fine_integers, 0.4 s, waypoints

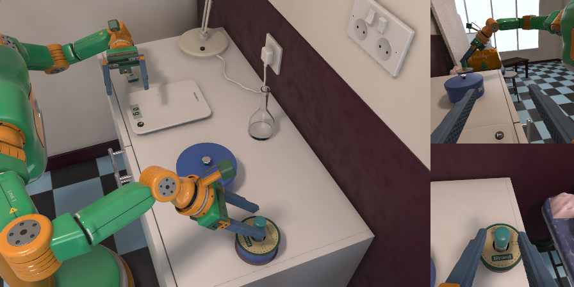R 490 -378 100, 73 -14 -67, -21 -98 -2, 47. L 343 74 127, -12 -99 -7, -99 12 0, 80. Camera 270 -745 771, 24 64 -73, 94 -35 0
49003,-37809,10025,27938,-3075,12382,4690,34270,7398,12703,11695,-13159,10837,8000

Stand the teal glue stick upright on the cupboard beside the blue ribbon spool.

50433,-38267,7505,27877,-3205,12398,3590,34267,7395,12702,11682,-13162,10845,8000
